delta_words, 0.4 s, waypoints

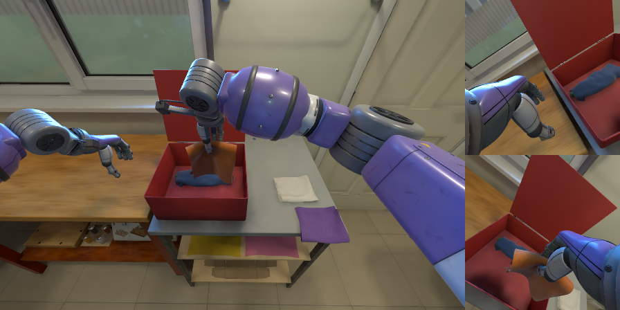R -65 325 388, 1 99 -12, -1 12 99, 0, tips 16 42 122, 21 57 125, 4 57 124, -12 52 122. L -341 387 387, 8 100 0, -1 0 -100, 60, tips 15 -10 124, 21 -85 126, 4 -84 125, -13 -85 121. Base. Head 0 42. Camera 1442, 0 67 74, 100 0 0

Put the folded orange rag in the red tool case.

R left 26 down 25 near 7 tipnear 1 close 1t501513495i499491497m499497499r500500500 L right 0t500500500i500500500m500500500r500500500 B500500500
